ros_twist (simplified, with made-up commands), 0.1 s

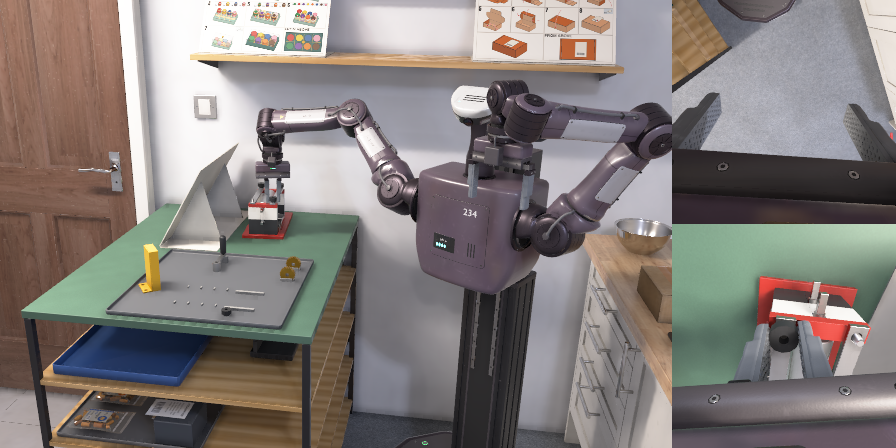R 51 -760 140, 0 0 -100, 78 -63 0, 25. L 259 165 384, 0 0 -100, 0 100 0, 110. Base. Camera 1474 808 779, -70 -63 -33, -67 74 2

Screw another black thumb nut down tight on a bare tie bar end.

right_twist: {linear: {x: 0.000, y: 0.000, z: 0.000}, angular: {x: 0.00, y: 0.00, z: 0.00}}
right_gripper: {position: 0.042}
left_twist: {linear: {x: 0.000, y: 0.000, z: 0.000}, angular: {x: 0.00, y: 0.00, z: 0.00}}
left_gripper: {position: 0.110}
cmd_vel: {linear: {x: 0.000, y: 0.000}, angular: {z: 0.00}}
